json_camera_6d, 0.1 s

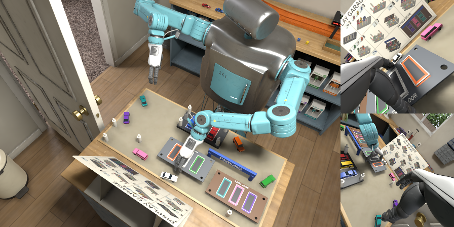R -61 -176 1119, -2 59 81, -21 79 -58, 80, tips 15 0 124, 21 94 125, 4 94 125. L 67 199 1110, -2 59 81, 54 -67 50, 96, tips 16 16 120, 21 -113 121, 4 -109 122. Base. Camera 1910, 2 -59 -81
{"right": {"position": [-0.061, -0.176, 1.119], "rotation": [0.978, 0.181, -0.108, -0.209, 0.788, -0.579], "gripper": 0.080, "thumb": [0.015, 0.000, 0.124], "index": [0.021, 0.094, 0.125], "middle": [0.004, 0.094, 0.125]}, "left": {"position": [0.067, 0.199, 1.110], "rotation": [-0.839, -0.448, 0.309, 0.543, -0.671, 0.505], "gripper": 0.096, "thumb": [0.016, 0.016, 0.120], "index": [0.021, -0.113, 0.121], "middle": [0.004, -0.109, 0.122]}, "base": [0.000, 0.000, 0.000]}

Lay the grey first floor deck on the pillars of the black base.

{"right": {"position": [-0.061, -0.176, 1.120], "rotation": [0.978, 0.181, -0.107, -0.209, 0.788, -0.580], "gripper": 0.080, "thumb": [0.015, -0.001, 0.124], "index": [0.021, 0.094, 0.125], "middle": [0.004, 0.094, 0.125]}, "left": {"position": [0.074, 0.164, 1.083], "rotation": [-0.839, -0.448, 0.309, 0.543, -0.670, 0.505], "gripper": 0.096, "thumb": [0.015, 0.011, 0.122], "index": [0.021, -0.102, 0.125], "middle": [0.004, -0.108, 0.123]}, "base": [0.000, 0.000, 0.000]}
